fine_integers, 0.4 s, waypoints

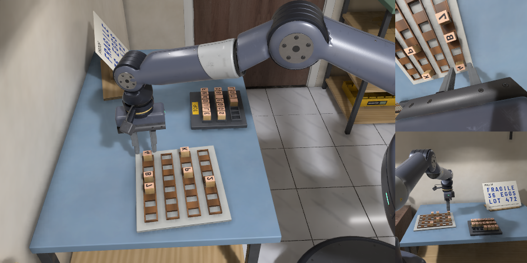R 730 51 55, -1 0 -100, 91 41 -1, 31. Camera 406 643 698, 22 -71 -67, -96 -29 -1
72956,5129,5457,-16994,-26329,47,3099

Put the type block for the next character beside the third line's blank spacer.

72998,4954,5467,-16997,-26328,50,3099
